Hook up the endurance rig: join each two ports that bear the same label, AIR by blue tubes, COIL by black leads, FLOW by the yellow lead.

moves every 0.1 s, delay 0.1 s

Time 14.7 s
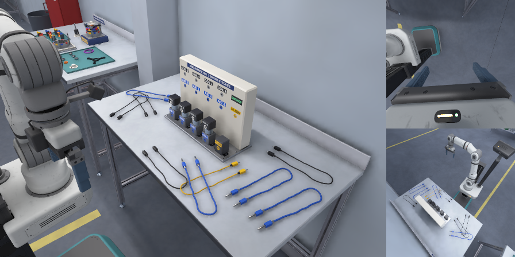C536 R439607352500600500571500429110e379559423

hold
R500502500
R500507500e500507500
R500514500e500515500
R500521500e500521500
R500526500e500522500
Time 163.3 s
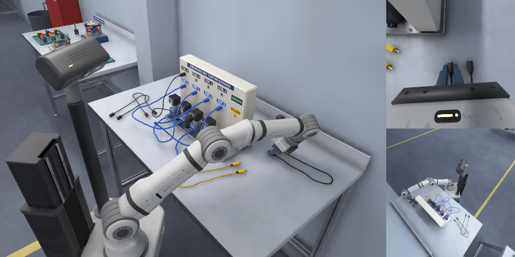C536 R583703481465587536572500570013e516649428

R494454485500507500500
R491452476500510500500
R487455469500511500500
R485456465500512500500
R485457465500512500500
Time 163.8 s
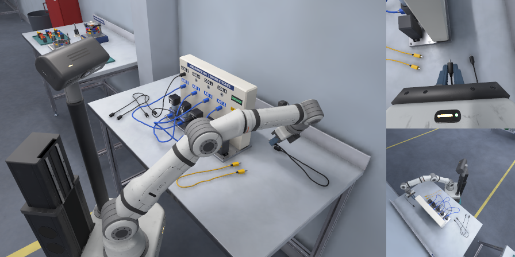C536 R578680470472587541582499557013e507636420

R484458466500512500500
R483459466500512501500
R482459465499512501500
R482459465499512500500
R480460465500513500500
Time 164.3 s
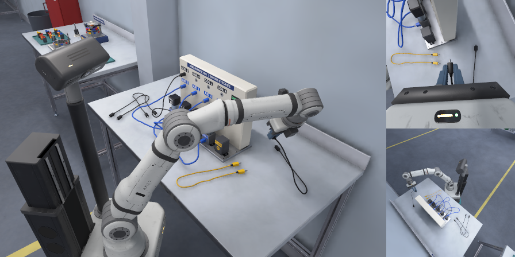C536 R569657450483587547594500535013e488619407

R478461466500513500500
R476462466500513500500
R474463466500513500500
R470466467500514500500
R466470469499514500500
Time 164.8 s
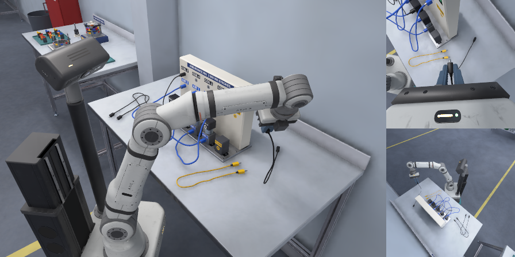C536 R558639434494586550599499514013e473612401

R459478474499514501500
R453488481500514501500
R450500496500514500500
R451510511499514500500
R456516524499514500500
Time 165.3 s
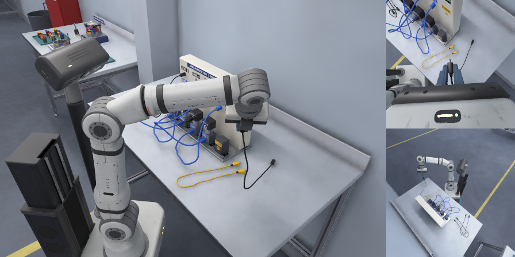C536 R535632426507586550599499488013e445606399

R461518533500514500500
R466518539500514500500
R469518542500514500500
R473518544500513500500
R474518546500513500500
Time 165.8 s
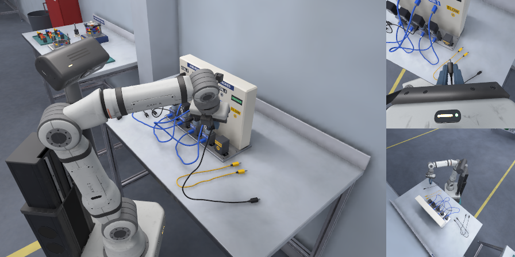C536 R516642444519587546593499463013e418608394

R477519547501513501500
R478519548501512500500
R479518549500512500500
R480518550500512500500
R481519550501512500500
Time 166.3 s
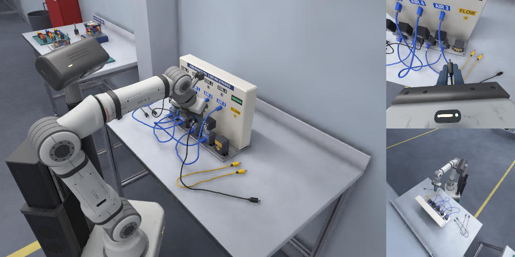C536 R503653471530587540580499441013e421609381

R483520550501512500500
R486524549500511501500
R491531546500510501500
R499538538500509500500
R505542528501508500500
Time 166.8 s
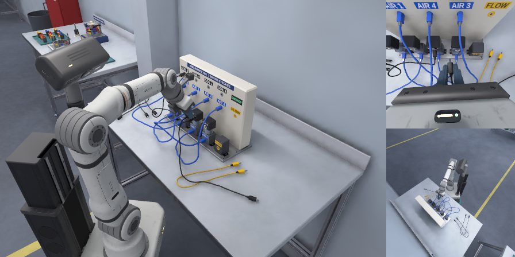C536 R496665493537587534569500427013e433606388

R512538514501506500500
R516530500500504500500
R518518486500503500500
R518510481500502500500
R513503485
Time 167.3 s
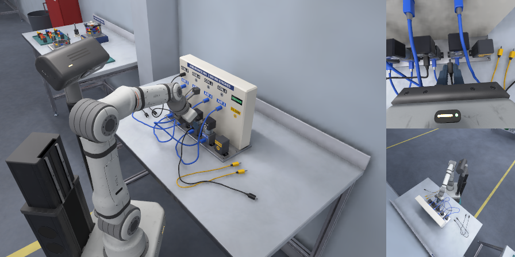C536 R503681495539587531562500421013e438606398

R507501492
R503500498
R502500500
hold
hold
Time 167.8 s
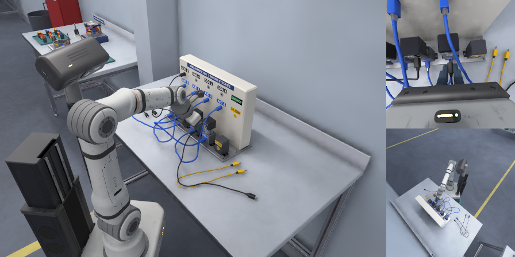C536 R507681492540586531562500421013e437606397

hold
hold
R502499502
R504499503
R505499504
R505499503
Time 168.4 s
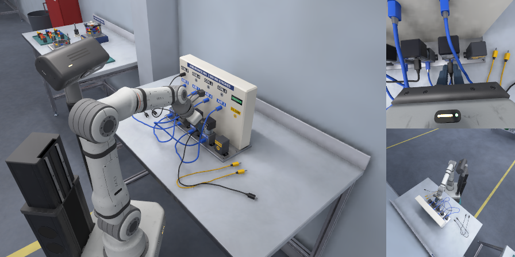C536 R508681493540587531562500421013e438606398

R504499503
R504500503
hold
hold
hold
R504499503
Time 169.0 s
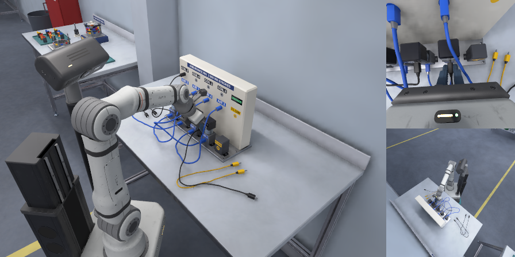C536 R509681494539587530561500421013e439606400

R507499505
R509499508
R511499509
R512500510
R512499509
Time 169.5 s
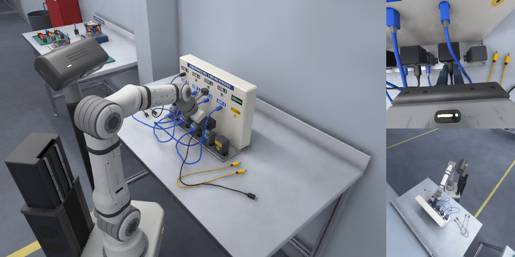C536 R510681495538588529561500421013e440606402

hold
R511499509
R507500505
R502500502
R500500500
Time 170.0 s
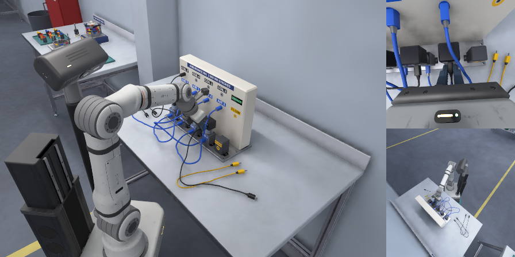C536 R510681495539587530561500421013e440606401

R499499500
hold
hold
R499499499500500500516
hold
hold
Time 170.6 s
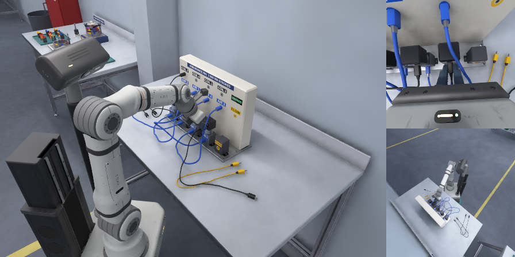C536 R510681495540587531561500421013e439606401

hold
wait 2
R500500500
hold
R498495498500501500500
R494487495
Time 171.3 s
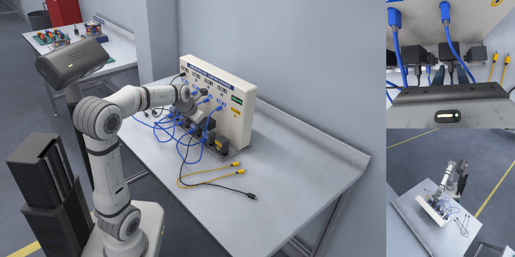C536 R510681495540587531561500421029e439606401

R490476492500502500500
R487466489500503500500
R488461485500505500500
R494461482500507500500
R505471475500512500500
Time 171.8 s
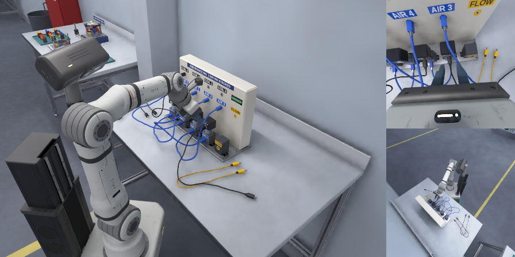C536 R505666489541586528557500418029e435606393

R517487465500518500500
R527503456500522500500
R533516450500525500500
R537525448500526500500
R537529448499526500500
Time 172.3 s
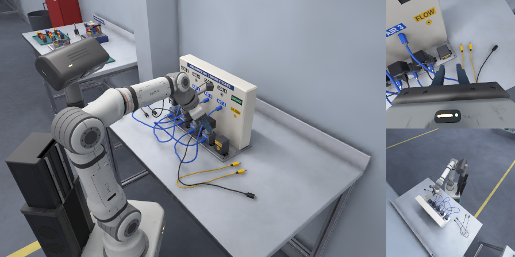C536 R518666466549587510520501402029e430607389

R537530450499526500500
R537530450499526499500
R536530449500525499500
R536531450500525500500
R533528454500523500500
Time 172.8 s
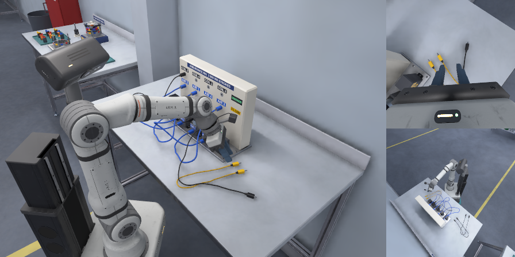C536 R535680442549587490479501402029e432606395

R529525460499520500500
R522519468499516499500
R516514477499512499500
R510509486500507500500
R505505494500503500500
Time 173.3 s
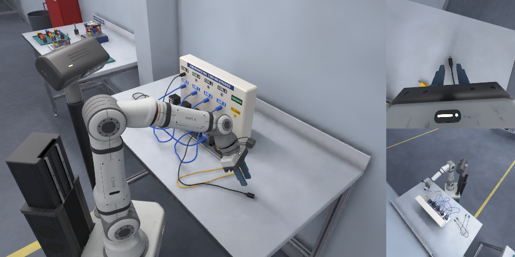C536 R548690425544587476451500413029e443606401

R502502498
hold
hold
R503510500500497500500
R506520500500495500500
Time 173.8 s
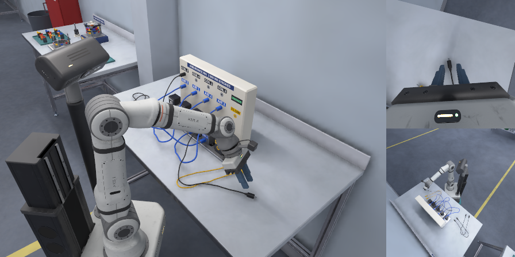C536 R549692424544587476451500413029e445606402

R507525499499495500500
R506523499500495500500
R504518499
R503514499500498500500
R502512499
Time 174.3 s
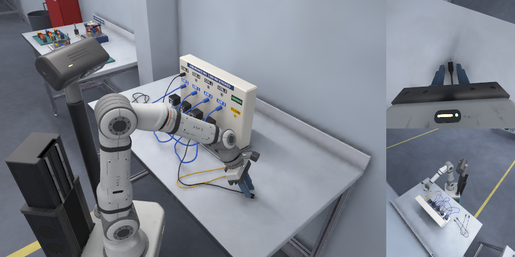C536 R552702424545587478457500410029e450606404

R502510499
R501506499
hold
hold
R501503500500500501471
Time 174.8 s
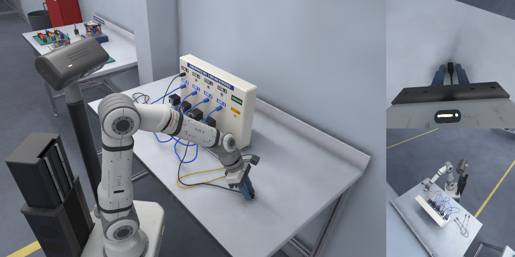C536 R552705424546586479458500409029e452607405

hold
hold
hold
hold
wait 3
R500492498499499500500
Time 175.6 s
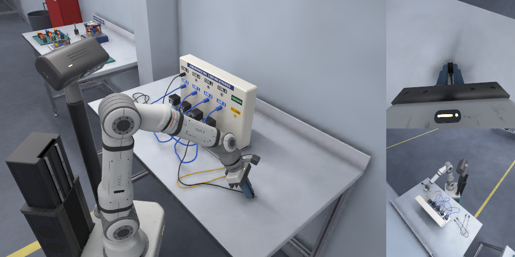C536 R552705424546587479458500409013e452607405

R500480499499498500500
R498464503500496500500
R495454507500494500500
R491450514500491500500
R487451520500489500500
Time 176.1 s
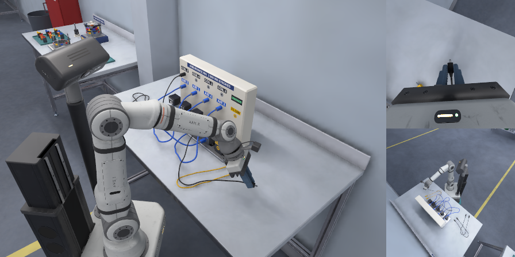C536 R550687427547586483466500406013e442606401

R484454526500488500500
R482457529500488500500
R480460533500487501500
R478463536500487501500
R477467538500487500500
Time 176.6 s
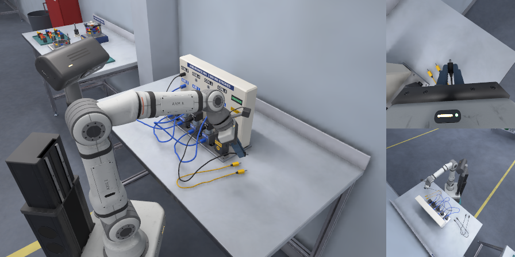C536 R542667440549587492486499401013e434606397

R476470540501487500500
R475473541501487500500
R474476543500487500500
R474478545500487501500
R474480546500487501500
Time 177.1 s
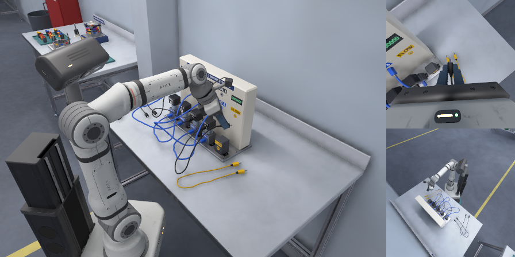C536 R528652462550586504509499400013e433606394

R473483546501488500500
R472485547501488500500
R472487547500488500500
R473489548500488501500
R472490548500488501500
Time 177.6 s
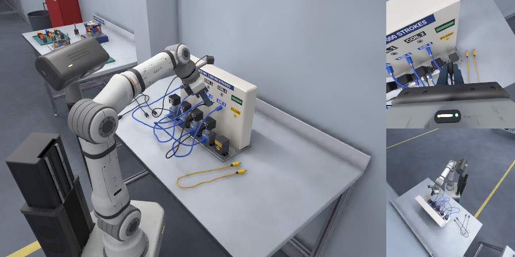C536 R514644486548586515531499405013e437606397

R472491548501488500500
R472493548501488500500
R473495549501488500500
R476500551500489500500
R481506552500490500500
